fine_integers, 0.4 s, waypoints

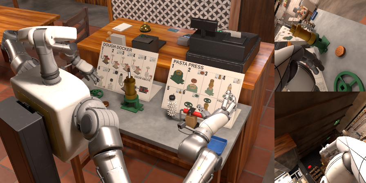R 452 -435 448, 79 62 2, 55 -71 43, 104, tips 9 -10 133, 25 112 135, 7 113 135, -11 113 131. L 567 489 118, 34 4 -94, -21 98 -3, 49, tips 13 -18 134, 26 -83 136, 7 -84 135, -11 -43 71. Base. Camera -427 -936 1174, 58 59 -56, 69 -72 -6
45189,-43465,44787,-17827,-11075,-21242,10370,876,-997,13307,2488,11227,13491,650,11271,13534,-1137,11311,13134,56739,48946,11800,-3063,27748,55,4897,1330,-1815,13360,2596,-8313,13559,691,-8352,13518,-1073,-4344,7102,0,0,0

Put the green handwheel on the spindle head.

45213,-43439,44788,-17817,-11075,-21255,10370,877,-993,13308,2491,11221,13493,655,11266,13535,-1140,11305,13136,57594,49356,4718,-2942,27695,-41,4934,1337,-1860,13360,2596,-8210,13560,692,-8244,13516,-1071,-4358,7037,3,1,4
